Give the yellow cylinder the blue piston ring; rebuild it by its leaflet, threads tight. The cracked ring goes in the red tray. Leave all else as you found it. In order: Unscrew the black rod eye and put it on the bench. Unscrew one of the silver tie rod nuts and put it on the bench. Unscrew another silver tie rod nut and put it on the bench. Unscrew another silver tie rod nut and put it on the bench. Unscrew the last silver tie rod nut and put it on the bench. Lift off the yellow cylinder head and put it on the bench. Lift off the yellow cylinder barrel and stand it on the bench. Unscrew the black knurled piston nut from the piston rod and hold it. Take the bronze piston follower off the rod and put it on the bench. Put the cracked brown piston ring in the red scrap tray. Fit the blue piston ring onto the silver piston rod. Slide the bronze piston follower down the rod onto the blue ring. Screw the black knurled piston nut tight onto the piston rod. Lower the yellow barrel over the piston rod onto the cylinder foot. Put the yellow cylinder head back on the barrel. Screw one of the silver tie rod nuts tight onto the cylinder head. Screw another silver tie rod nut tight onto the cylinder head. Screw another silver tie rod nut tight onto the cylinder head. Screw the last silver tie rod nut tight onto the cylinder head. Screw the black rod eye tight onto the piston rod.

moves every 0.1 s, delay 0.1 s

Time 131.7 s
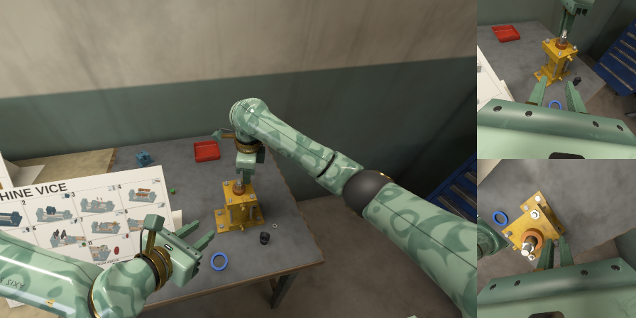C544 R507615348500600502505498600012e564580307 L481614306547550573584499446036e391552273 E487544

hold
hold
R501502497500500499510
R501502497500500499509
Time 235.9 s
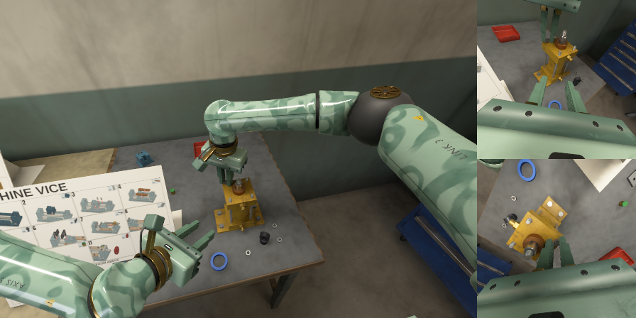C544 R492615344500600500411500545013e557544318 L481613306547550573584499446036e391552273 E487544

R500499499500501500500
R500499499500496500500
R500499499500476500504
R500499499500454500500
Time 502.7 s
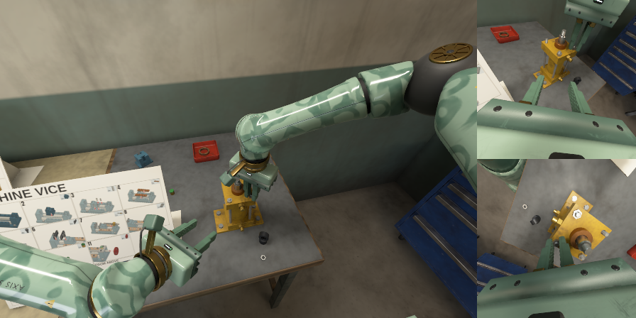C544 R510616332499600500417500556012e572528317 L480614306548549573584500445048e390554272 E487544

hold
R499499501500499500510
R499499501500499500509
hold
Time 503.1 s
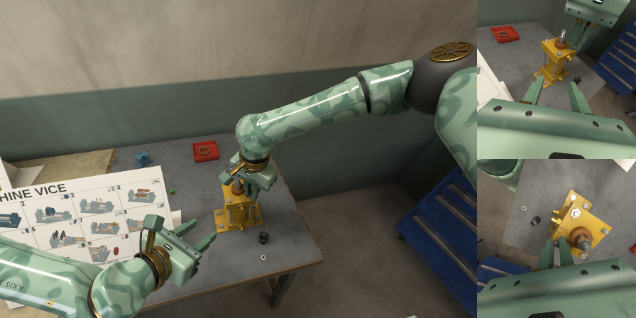C544 R510616332500600500418500558014e572528317 L480614306548549573584500445048e389554272 E487544

hold
R501499500500496500500
R501499500500476500500
R500500499500454500500
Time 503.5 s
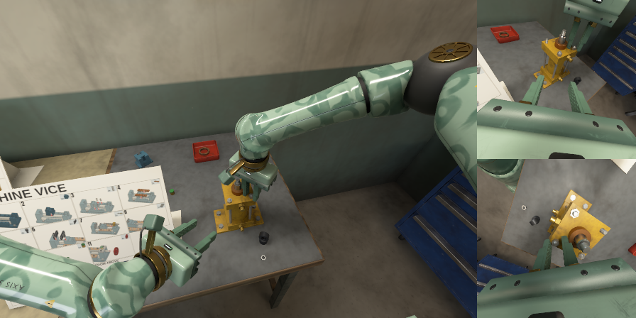C544 R510616332499600500417500555021e572528317 L480614306548549573584500445048e390554272 E487544

R500500499500445500500
R500500499500444500500
R500500499500444500500
R500500500500443500500
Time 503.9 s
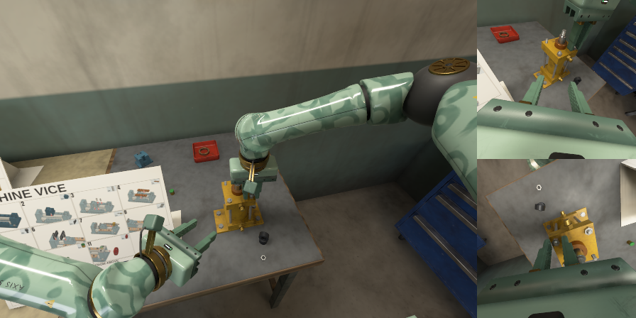C544 R510616332499600499404499470021e575535317 L480614306548549573584500445048e390554272 E487544

R501500500499443500500
R501500499499445500500
R500500499500444501500
R500500499500444501500
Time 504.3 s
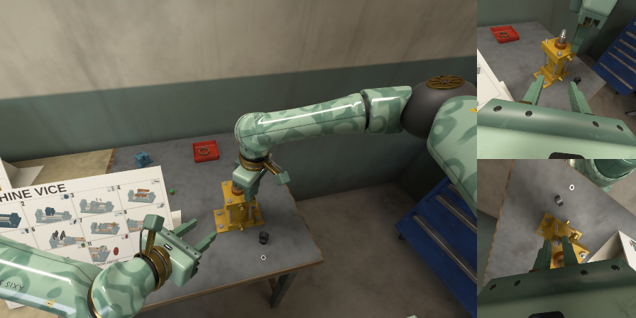C544 R510616332500600498452499412021e576540316 L480614306548549573584500445048e390554272 E487544

R500500499500443500500
R500500500500443500500
R500500500500444500500
R501500500500444500500
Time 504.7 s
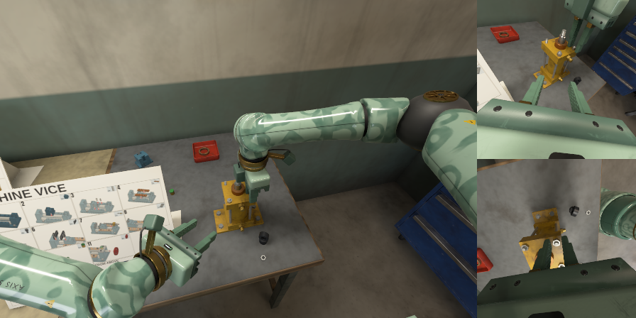C544 R510616332500600499536499407021e577545316 L480614306548549573584500445048e390554272 E487544

R501500499500444501500
R500499499500444501500
R500499500500444500500e501507499
R500500500500443500500
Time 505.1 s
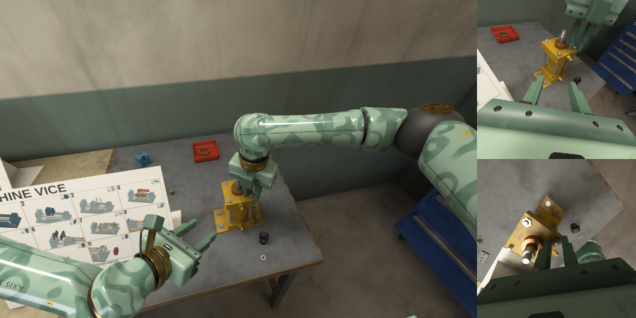C544 R510616332501600499597499477021e578551315 L480614306548549573584500445048e389554272 E487544

R500500500500443501500
R500500499500444501500
R500500499500444501500
R500500499500444500500
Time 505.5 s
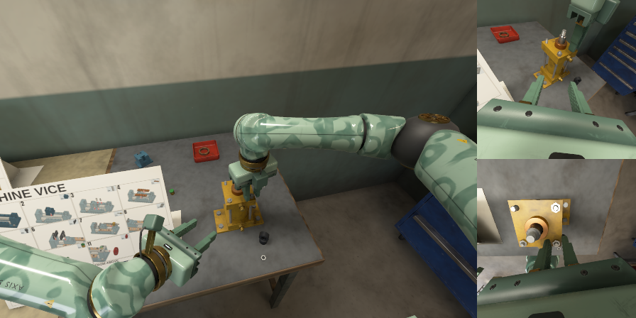C544 R510616332501600500586499552021e579554314 L480614306548549573584500445048e390554272 E487544

R500500499500444500500
R499500499500447501486
R500500499500468501500
R500500500500489500500
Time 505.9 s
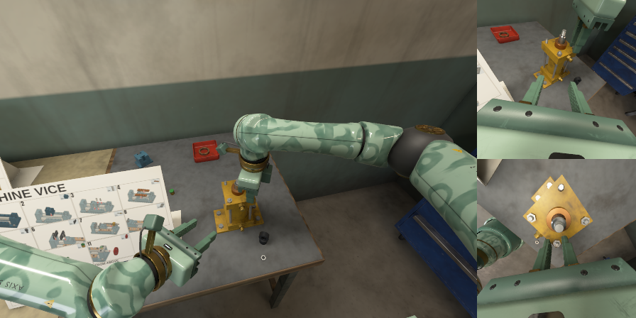C544 R510616332500600501518499598021e579559313 L480614306548549573584500445048e390554272 E487544

R500499500
hold
hold
R500499499500504500500
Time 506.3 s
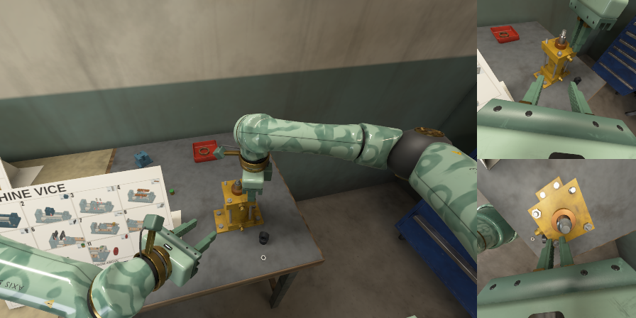C544 R510616332500600501508499600012e579560313 L480614306548549573584500445048e390554272 E487544

R500499499500524500500
R500499499500546500504
R500499499500555500500
R500499499500556499500
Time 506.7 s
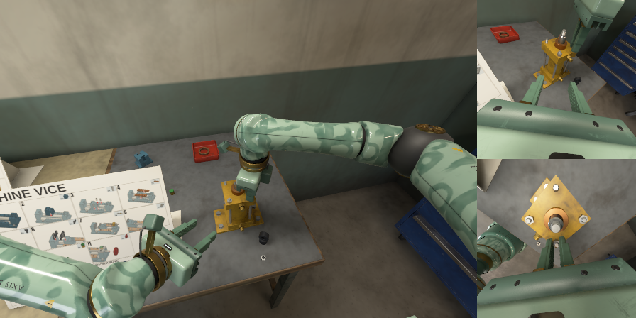C544 R510616332500600501544500590012e579558314 L480614306548549573584500445048e390554272 E487544

R500499499500556499500
R500499499500556499500
R500499499500556499500
R500499499500557500500
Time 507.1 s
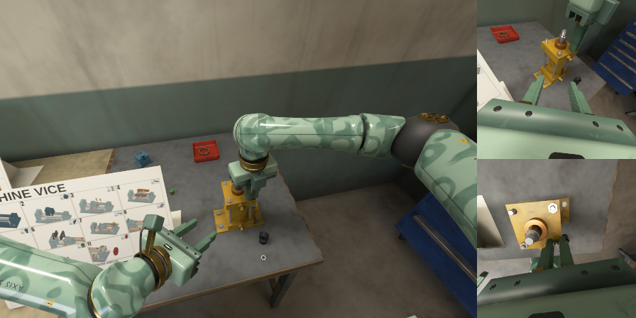C544 R510616332501600500597499525012e578553315 L480614306548549573584500445048e390554272 E487544

R500499499500556500500
R500499499500557499500
R500499499500556499500
R500499499500555499500
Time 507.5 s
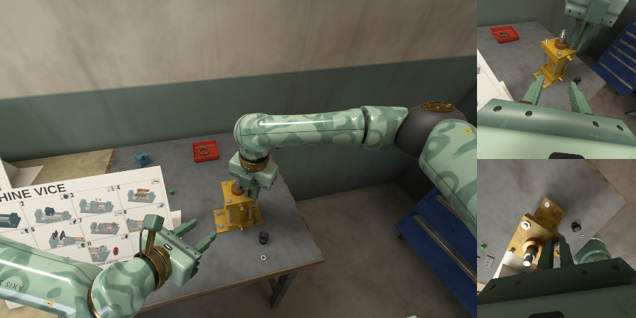C544 R510616332500600499581499441012e578548315 L480614306548549573584500445048e389554272 E487544

R499499499500556499500
R499499499500556500500
R499499500500557500500e498485501
R499499500500556500500
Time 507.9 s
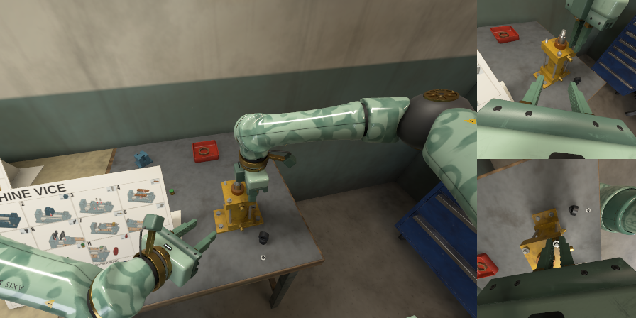C544 R510616332500600499507499400012e577544316 L480614306548549573584500445048e389554272 E487544

R499499500500556500500
R499499500500557500500
R499499500500555500500
R499499501500555500500
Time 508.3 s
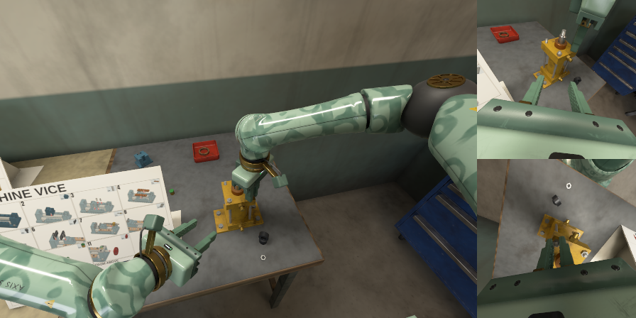C544 R510616332499600499428499431012e576538317 L480614306548549573584500445048e389554272 E487544

R499499501500556499500
R499498501501557499500
R499498501501556500500
R499498501501553500500
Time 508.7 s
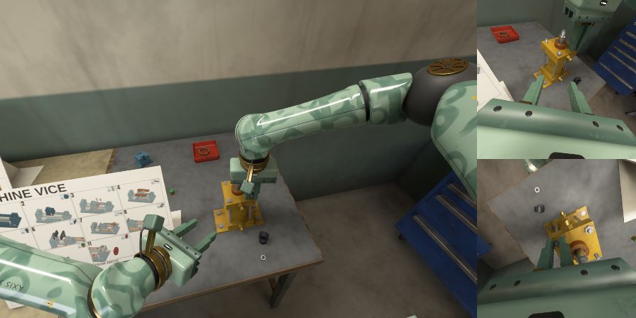C544 R510616332500600499401500510012e573533317 L480614306548549573584500445048e389554272 E487544

R499498501501533500500
hold
hold
hold
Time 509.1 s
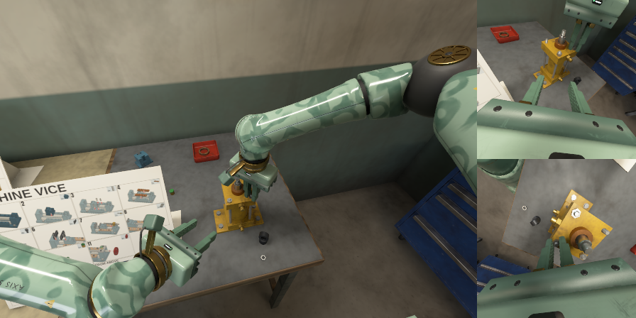C544 R510617332500600499418500557012e572529317 L480614306548549573584500445048e389554272 E487544

R499498501501500501510
R499498501501500501509
R500498501500499500500
hold
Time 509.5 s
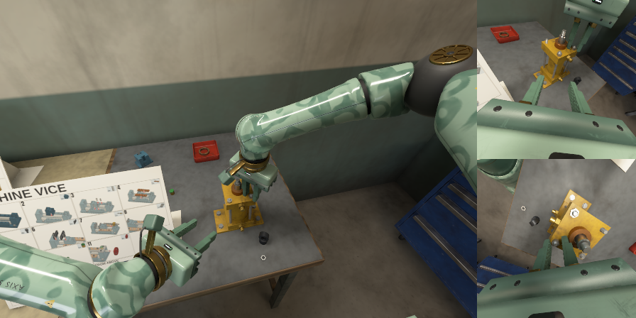C544 R510616332499600500418499558021e572529317 L480614306548549573584500445048e390554272 E487544

R500500499500486500500
R500500499500464500500
R500500499500448500500
R501500500500444500500
